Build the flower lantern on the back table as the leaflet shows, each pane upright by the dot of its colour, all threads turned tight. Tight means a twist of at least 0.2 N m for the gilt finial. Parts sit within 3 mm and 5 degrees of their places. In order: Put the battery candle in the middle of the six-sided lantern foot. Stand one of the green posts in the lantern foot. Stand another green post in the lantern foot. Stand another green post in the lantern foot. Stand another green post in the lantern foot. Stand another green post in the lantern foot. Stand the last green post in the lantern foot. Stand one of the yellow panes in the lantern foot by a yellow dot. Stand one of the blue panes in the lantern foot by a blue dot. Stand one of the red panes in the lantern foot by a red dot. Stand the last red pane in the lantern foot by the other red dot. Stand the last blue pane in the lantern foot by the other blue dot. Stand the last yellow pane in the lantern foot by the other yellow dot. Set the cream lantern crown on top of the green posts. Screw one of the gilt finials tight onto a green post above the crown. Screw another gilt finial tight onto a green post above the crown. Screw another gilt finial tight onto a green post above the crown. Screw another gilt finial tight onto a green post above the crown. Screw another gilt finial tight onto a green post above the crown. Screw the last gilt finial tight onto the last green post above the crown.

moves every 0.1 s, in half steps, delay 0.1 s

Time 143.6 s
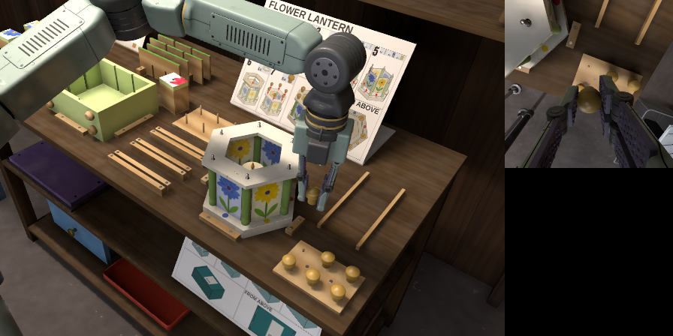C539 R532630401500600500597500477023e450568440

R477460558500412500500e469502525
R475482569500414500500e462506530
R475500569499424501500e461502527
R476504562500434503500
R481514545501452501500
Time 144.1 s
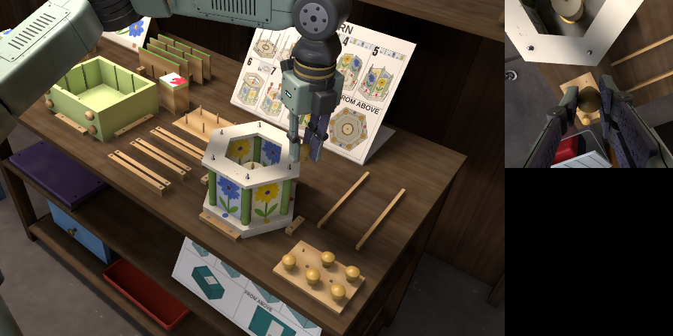C539 R527620415500600500586500551023e442567446

R490520526500470500500
R496516513500484500500
hold
hold
hold
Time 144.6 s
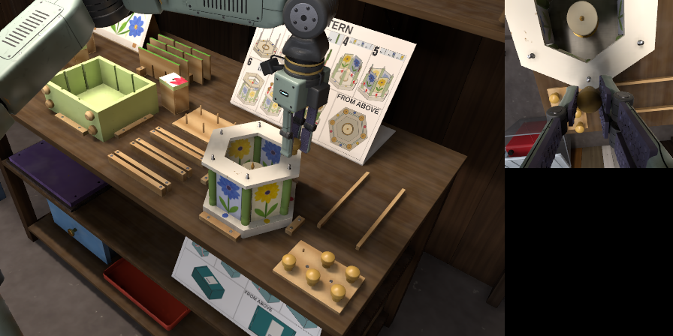C539 R524623422500600500570500572023e438567448

R496516502
R494532503
R494538503
R499532501
R500526500
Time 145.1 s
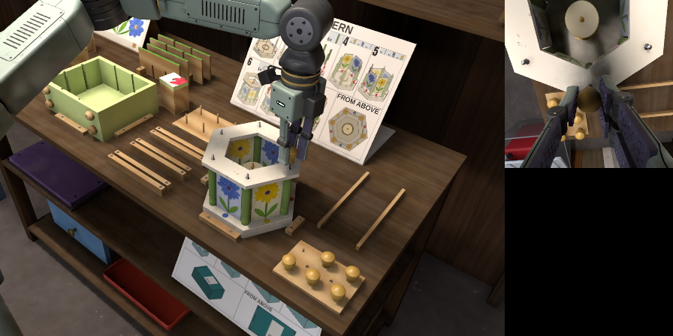C539 R523629423500600500570500571023e437569449

R500520500501508499500
R500512500500548497500
R500504500499592499500
R500502500500614500500
R500502500500618500500
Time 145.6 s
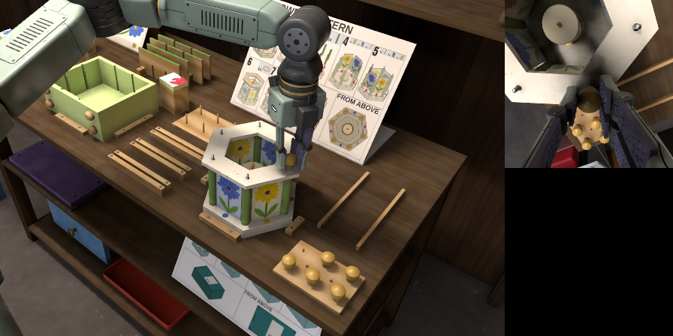C539 R523633423500600500594500533023e437573451

R500502500500618500500
R500502500500620500500
R500502500500618500500e506530505
R500502500500620500500
R500502500500620500500
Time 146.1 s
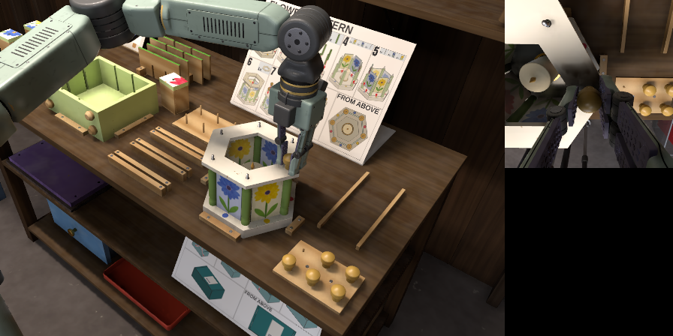C539 R523633423500600500573500432023e438579452

R500502500500620500500
R500502500500620500500
R500502500500622500500
R499502499500618500500
R499502499500622500500
